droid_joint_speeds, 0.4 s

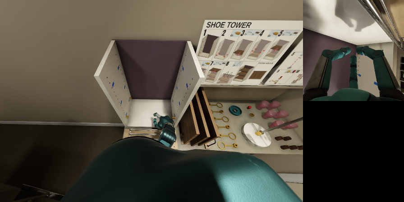R joints 54 -17 131 12 -66 -117, 367 -182 102, 78 17 -61, 2 96 29, 18, tips 0 -17 153, 15 8 152, -15 9 153. Torso joints 656. Base. Head -23 56. Camera 95 -28 771, 52 -22 -83, -39 -92 0

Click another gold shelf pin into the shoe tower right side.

[0.46, -0.91, 0.41, -0.49, 1.05, -0.47, 0.88, 0.000, 0.000, 0.000, 0.000, 0.000, 0.000, 0.000, 0.000, 0.000, 0.000, 0.000, 0.000, 0.000, 0.00, 0.00]
